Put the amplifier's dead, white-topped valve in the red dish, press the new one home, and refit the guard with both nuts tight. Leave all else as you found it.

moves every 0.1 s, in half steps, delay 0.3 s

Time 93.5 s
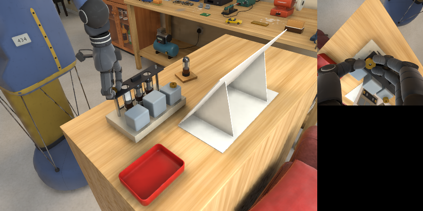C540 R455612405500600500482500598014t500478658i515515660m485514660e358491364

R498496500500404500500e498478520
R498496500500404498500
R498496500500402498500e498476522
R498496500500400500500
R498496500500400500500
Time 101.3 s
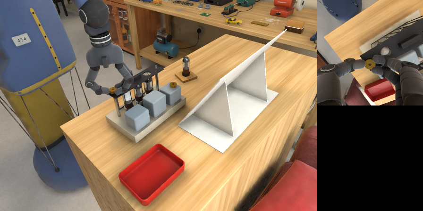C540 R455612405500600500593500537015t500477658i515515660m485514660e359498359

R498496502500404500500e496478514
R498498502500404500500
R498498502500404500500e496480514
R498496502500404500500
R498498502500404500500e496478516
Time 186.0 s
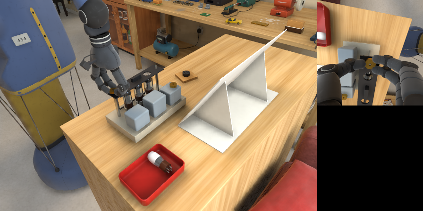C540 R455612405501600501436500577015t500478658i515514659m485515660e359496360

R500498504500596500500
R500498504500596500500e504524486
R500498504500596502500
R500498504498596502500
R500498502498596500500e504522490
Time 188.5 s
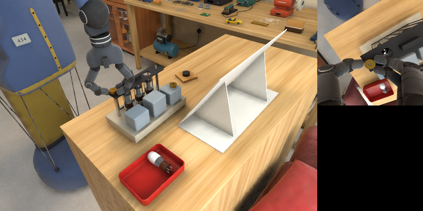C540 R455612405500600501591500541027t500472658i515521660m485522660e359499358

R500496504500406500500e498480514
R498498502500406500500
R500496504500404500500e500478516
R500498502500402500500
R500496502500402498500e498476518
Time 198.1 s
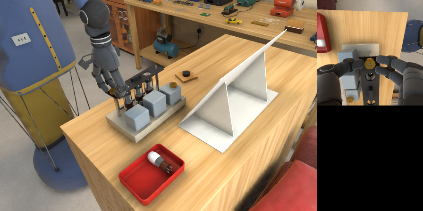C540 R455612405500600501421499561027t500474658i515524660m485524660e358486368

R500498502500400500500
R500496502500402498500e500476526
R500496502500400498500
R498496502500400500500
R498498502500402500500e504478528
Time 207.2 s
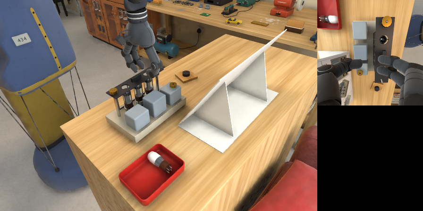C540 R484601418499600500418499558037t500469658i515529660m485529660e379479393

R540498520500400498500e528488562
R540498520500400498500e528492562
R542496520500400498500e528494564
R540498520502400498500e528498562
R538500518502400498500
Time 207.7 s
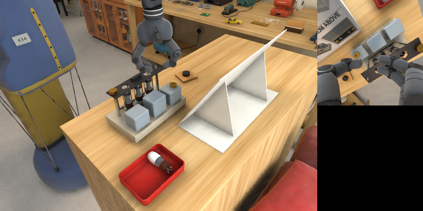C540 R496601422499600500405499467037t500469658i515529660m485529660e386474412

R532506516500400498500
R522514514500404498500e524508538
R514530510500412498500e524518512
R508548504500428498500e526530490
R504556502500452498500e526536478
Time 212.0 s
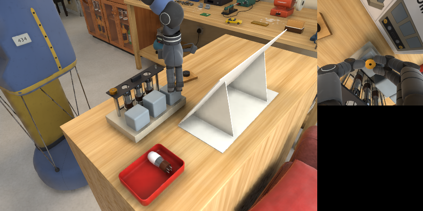C540 R507624426500600500509500400017t500477659i515517660m485517661e401489414

hold
Rt500505498i500496498m500495498
hold
hold
R498488502
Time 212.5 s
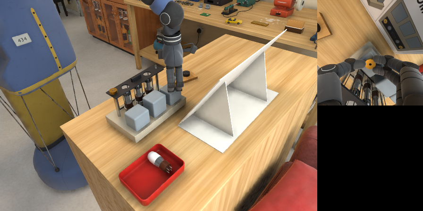C540 R507624426500600500509500400016t500478658i515516660m485517660e401489414

R500476502e500504490
R500458504e498508480
R500444504500498500500e496506480
R498426502500496500500e490488498
R494416508500488500500t500505498e484468520
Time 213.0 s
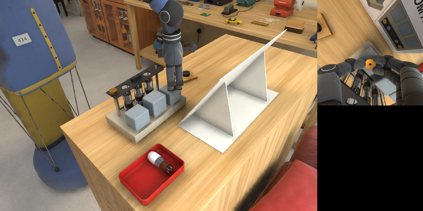C540 R507621426500600500509500400016t500478658i515516660m485516660e400489411

R474428530498466500500e474454530
R452452554498444502500
R440474566500436502500t500506497i500496498m500495498
R438492568500442500500i500495498
R452512552500452500500
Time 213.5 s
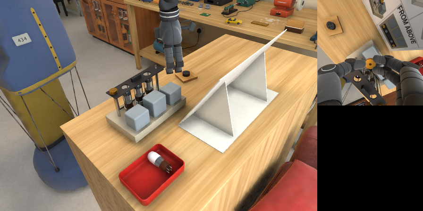C540 R503603431500600500527500404015t500478658i515516660m485516660e392478415

R470524532502464502500
R488528516502480502500
R496526506500492500500
R498514504500498500500
hold
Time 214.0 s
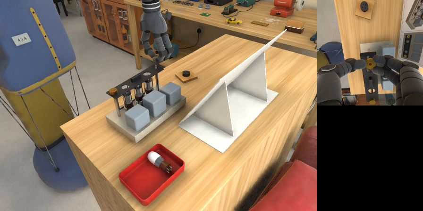C540 R491604443500600500567500425015t500478658i515515660m485516660e387472418

hold
hold
hold
hold
hold
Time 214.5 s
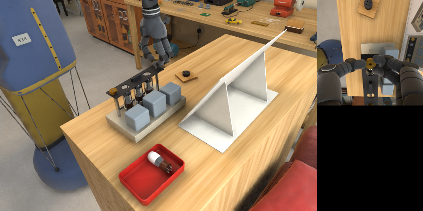C540 R491607444500600500568500427015t500478658i515515660m485516660e388473418

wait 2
R498502504
R498506504
R500508504502500500500
R500508502
R498508502500500500500
R498508502t500505498i500496499
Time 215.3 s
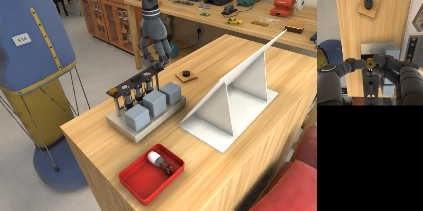C540 R491609444500600501568500427015t500478658i515515660m485516660e388474417

Rt500504498i500497499m500496498
hold
hold
R500500502t500505498i500496498
R500504502500502500500
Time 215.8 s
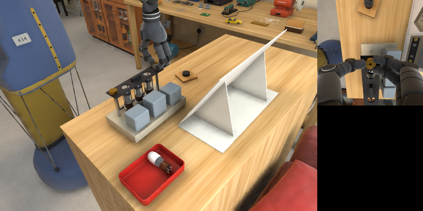C540 R491610444500600501568500427015t500478658i515516660m485516660e389474416

R500504502500516500500
R500502502500536500500m500495498
R500500502500566500500t500506497i500496498
R500500500500590500500t500507497i500495498m500494498
R500500502498604500500
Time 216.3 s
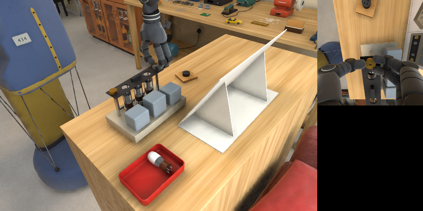C540 R491611444500600501558501418015t500478658i515515660m485516660e390476414

R500500502498608502500
R500500502500606502500
R498500502500606500500
R498500502500602500500e512536468
R498500502500600500500
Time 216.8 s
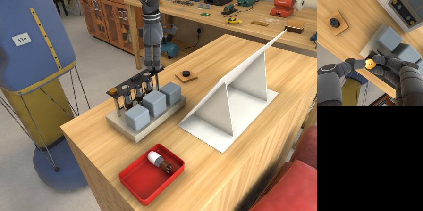C540 R491611444500600501468501405014t500478658i515515660m485515660e392485403

R500500502498602502500
R500500502498600502500
R498502502500598500500
R498500502500598500500e512536476
R498500502500600502500
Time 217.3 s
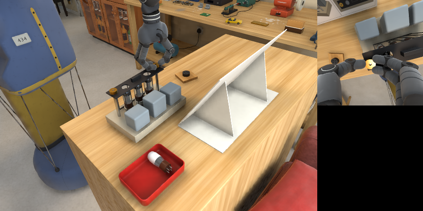C540 R491611444500600501404500472014t500478658i515515660m485516660e395495394

R500500504498602502500
R500502502498602500500
R500500502500602500500e512534484
R498500502500600500500
R500500504500598500500
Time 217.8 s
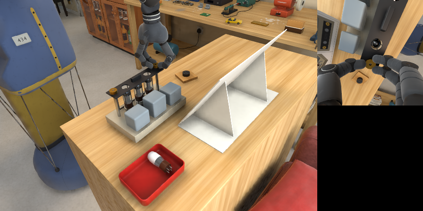C540 R491611444501600500422500562014t500479658i515515660m485516660e397504388

R500502504500596502500
R500500502500594502500e512528494
R500500504500590500500
R500500502498590500500e502500504
R500500502500592500500e502494508
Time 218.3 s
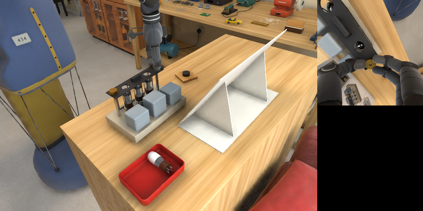C540 R491612443500600501502499600014t500479658i515515660m485516660e399512384

R500500504500592500500
R502500502500594500500e504502502
R502500502500590500500e502492508
R502500502500588500500
R502500500500588500500e506510500
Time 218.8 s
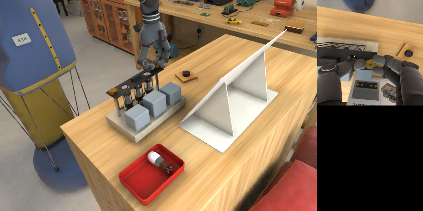C540 R491612443500600501578499563014t500479658i515515660m485516660e399512384

R502500500500588500500e502492508
R502500502500566500500
R500500500500530500500
hold
hold
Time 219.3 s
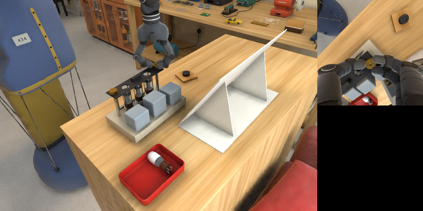C540 R491612444500600500600500491014t500478658i515515660m485515660e399512385

R502500500500494500500t500505498i500496498m500497498e500490508
R502500500500488500500t500501500i500499500m500499500e496476514
R500500502500474500500t500499500i500501500m500501500
R500500500500456500500t500498500i500503500m500503500
R500500502500432500500t500497500i500504500m500504500
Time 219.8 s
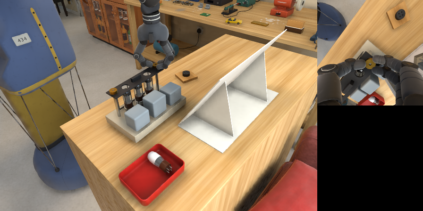C540 R491612444500600500600500491015t500478658i515515660m485515660e399509386

R500498502500410500500t500496500i500505500m500506500e496476516
R498498504500400500500t500496500i500507500m500506500
R498496504500400500500t500499500i500506500e494472518
R498496504500400500500t500502500i500503500
R500498502500402500500e492470520
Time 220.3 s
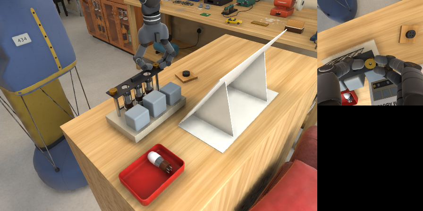C540 R491612443500600500584500555026t500473658i515522660m485521660e397503389

R500498502500400500500i500499500
R500496504500400500500e492470524
R500496504502398500500
R498498502500398500500e490468528
R498498502500396498500
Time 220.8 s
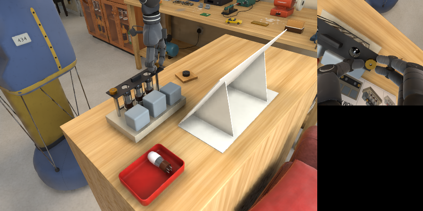C540 R491612444500600500505500600027t500474658i515524660m485523660e395494395

R500496504500396498500e492466532
R500498502500396500500
R500498502500398500500
R500498502502398500500e492470536
R498496502502394500500
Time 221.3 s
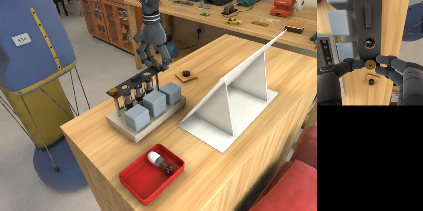C540 R491612444500600500420500559027t500475658i515524660m485523660e392484404

R498496504500394498500
R498498504500394498500
R500498502500390498500e494474550
R500496502500392500500
R498496504500392500500
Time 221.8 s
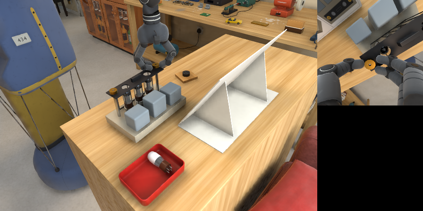C540 R491612444500600500406500465027t500474658i515524660m485523660e390476415

R500496502502392500500
R500498502502394500500e500482552
R500498502500392498500
R498496504500392498500
R498498504500396500500e504496528
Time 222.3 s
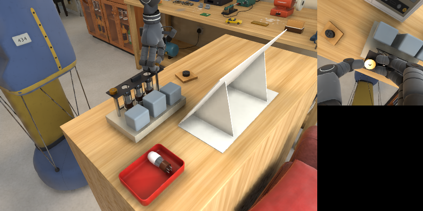C540 R491612444499600501482501402027t500474658i515524660m485523660e388469431

R500498502500406500500e506504502
R500500500502436500500
R500498500502472500500
hold
hold
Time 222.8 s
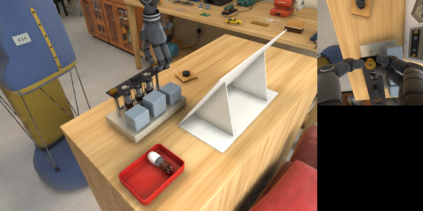C540 R491612444500600500564500423027t500474658i515524660m485523660e388466438

Rt500501500i500498500m500499500
Rt500505500i500495500m500495500e506508490
R498498502e504508484
Rt500499500i500495500m500495500e504508486
Ri500495500m500495500
Ri500495500m500495500
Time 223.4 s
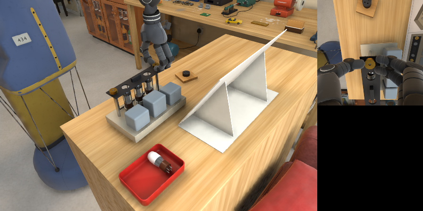C540 R491612444500600501565501424022t500477659i515521660m485521660e388466437

Ri500495500m500495500
R500496504498512500500i500501500m500499500e506512476
R498498504498528500500t500504499i500498499m500499499e508522446
R498498502500558500500t500508497i500496497m500496497
R498498502500588500500t500510496i500493496m500493496
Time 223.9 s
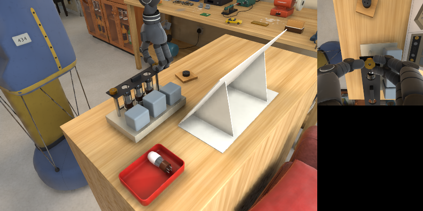C540 R491612444500600501564501424018t500475659i515516661m485515660e388467434

R498498502498606500500
R498498502498608500500t500509496i500493497m500493497
R500498502500602500500
R500498502500592500500e512526466
R500498502500588502500
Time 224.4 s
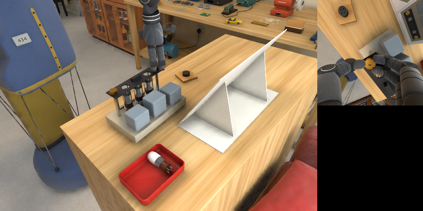C540 R491612444500600500498500400015t500477658i515515659m485515660e389474418

R500498502500594502500
R500498502500600500500
R498498502498604500500e514534464
R498498502498604500500
R498498502500604502500
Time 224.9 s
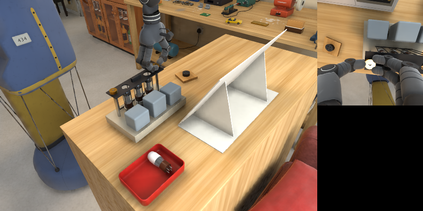C540 R491612444500600501421501439014t500478658i515515660m485515660e391481407

R500498502500604502500e514540468
R498498502500604500500
R498498502498604500500
R498498502500602502500e516538476
R498500502500600500500
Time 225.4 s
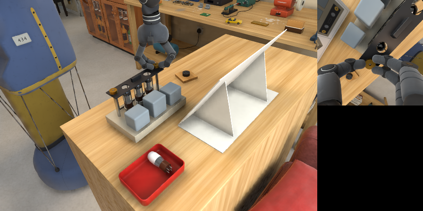C540 R491612444500600501406500533014t500478658i515515660m485515660e393491397

R498498502498600500500
R498498502500598502500e514536482
R498500502500598500500
R498498502500598500500
R498498502500600500500e512534486
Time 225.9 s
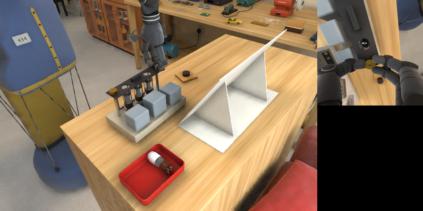C540 R491612444500600501473500596014t500478658i515515660m485515660e396500390

R498500502500602500500
R498498502498600500500
R500500502500600502500e514532490
R500500504500598500500
R498498502500594500500e510524492
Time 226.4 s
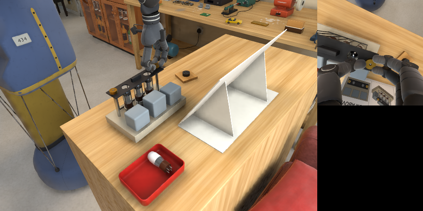C540 R491612444501600501562499579014t500479658i515515660m485515660e398509385

R498498502500590500500e502498506
R500500502500578500500e500492508
R500498502500544500500
hold
hold
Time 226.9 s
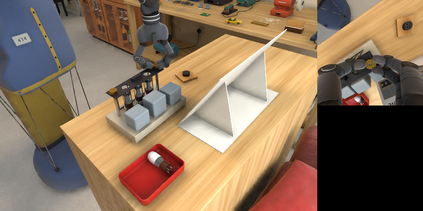C540 R491612444501600500600499501014t500479658i515515660m485515660e399511385

R498498502500494500500e502494506
R500498502500488500500t500503499i500497499m500497499e498480512
R500498502500474500500t500499500i500500501m500501500
R498498502500456500500t500498500i500502500m500502500
R500500502500432500500t500497500i500503500m500503500
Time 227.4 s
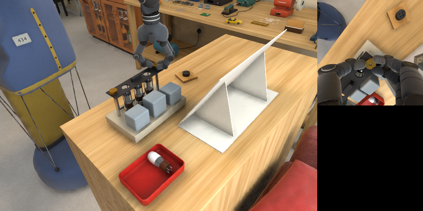C540 R491612444500600500600500491014t500479658i515515660m485515660e399509386

R500500504500410500500t500496499i500503499m500504500e496476516
R498498504500400500500t500496500i500506499m500508500
R498496504500400500500t500498500i500506499m500506500
R500496504500402500500t500501501i500505500e492472520
R500498502500404498500i500501500
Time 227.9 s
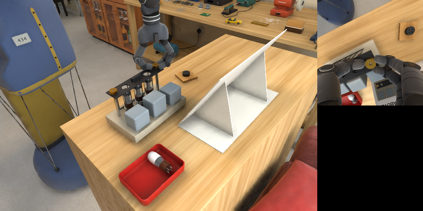C540 R491612443500600500588500548023t500474658i515520660m485519660e397503389

R500496502500400498500e492468522
R500498502500400500500t500501500
R500498504500396500500i500499501e494468530
R498498504500396500500
R498496502500398500500e492468530
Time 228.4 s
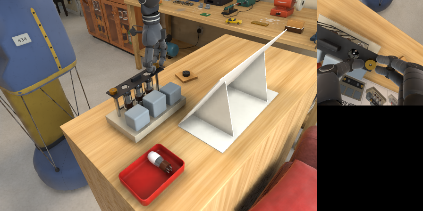C540 R491612443500600500514500599027t500474659i515524659m485524660e395494395

R500496502500400500500
R500498502500398498500e494470534
R500498502500398498500
R500496502500398500500
R500496504502396500500e494470542
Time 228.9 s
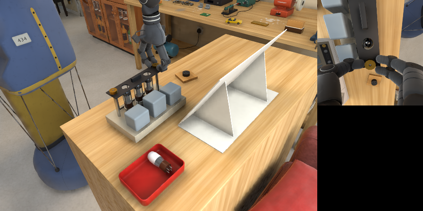C540 R491612444500600500425500567027t500475659i515524660m485524660e392485404

R500498504502392500500
R498498502500392498500
R498498502500394498500
R500496502500392500500e496474550
R500496504500394500500
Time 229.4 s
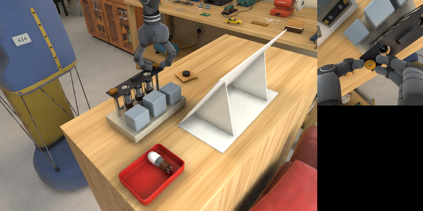C540 R491612444500600501404500474027t500475659i515524660m485524660e390476416

R500496502500392498500
R498498502502392500500e498482554
R498498502502394500500
R500496502500394498500
R500498502500396498500e504496528
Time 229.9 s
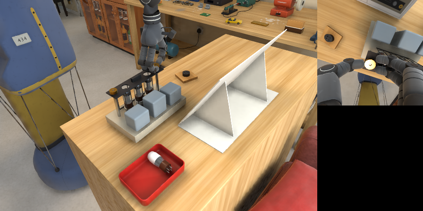C540 R491612444500600500473500404027t500474659i515524660m485524660e388468431

R500496502500406500500e504504504
R498498502500436500500
R498498502500472500500
hold
hold
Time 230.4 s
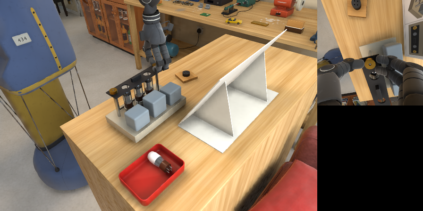C540 R491612444500600500561500420027t500474659i515524660m485524660e388466439

Rt500505500i500495500m500495500e508508486
R500498502500500500500
Rt500501500i500494500m500495500e506508482
R500496502t500498500i500494500m500495500
Ri500494499m500495500
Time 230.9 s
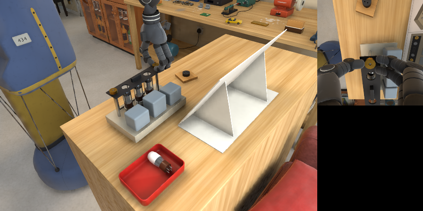C540 R491612444500600500566500424022t500477659i515521661m485522660e388466438

Ri500500499m500495500
R500498502500504500500t500500499m500495500
R498498502500520500500t500504499i500497499m500499499e508518458
R498498504500542500500t500507497i500494498m500497498e508528432
R498498502500572500500t500509497i500493498m500495497
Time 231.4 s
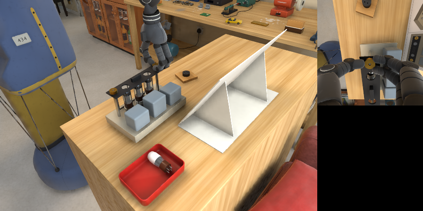C540 R491612444500600500565500424019t500475659i515517660m485515660e388467436

R500498502500598500500t500508496i500493497m500494496
R500498504500608500500t500509496
R500498504498606502500m500494497
R500498502498598502500e514526468
R500498502500586500500i500493497
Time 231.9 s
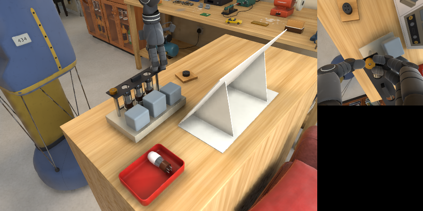C540 R491612444500600501509501400015t500477659i515515660m485515660e389473419

R500498502500590500500e510526468
R500498502500598500500
R500498502498602502500
R500498502500604502500
R500498504500604500500
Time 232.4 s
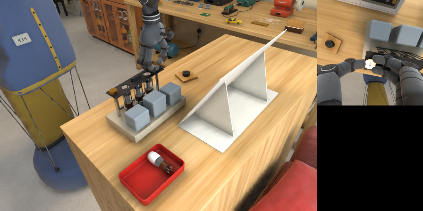C540 R491612444500600501427501431015t500477659i515515660m485515660e390480409

R500498502500604500500e516538468
R500498502498604502500
R500498504498606502500
R500498504500604500500e514540470
R500498502500602500500
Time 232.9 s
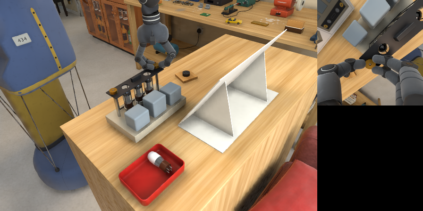C540 R491612444500600501403500523015t500478659i515515660m485515660e393490399

R500498502500598500500
R500500504500600500500e514538480
R500498504500600502500
R500498504500598502500
R500498504498598500500e514534486
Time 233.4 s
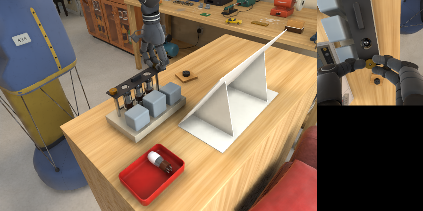C540 R491612444501600501463500593014t500478658i515515660m485515660e396499391

R500498504498600500500
R500498504500600500500e512532488
R500500504500598500500
R500498504500600502500
R500498504500598502500e512530492
